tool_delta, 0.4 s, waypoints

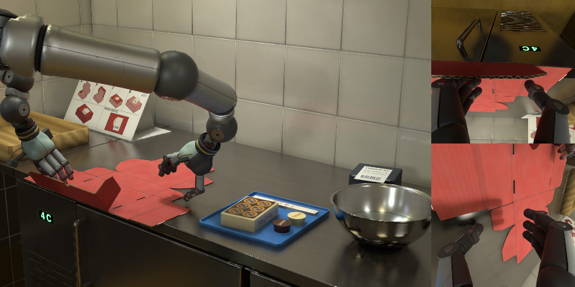R -97 581 1631, -49 77 42, -58 -64 50, 72, tips 0 -45 145, 23 44 146, 0 44 146, -23 44 147. L -454 596 1730, 29 90 32, -73 -1 69, 79, tips 0 49 145, 23 -48 146, 0 -48 147, -23 -47 147. Base. Camera 632, 0 28 96, 100 0 0

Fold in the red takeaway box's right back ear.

R497508510500500500501t500500500i500500500m500501500r500500500 L497498512497500495499t500500500i500500501m500500500r500500500 B500500500
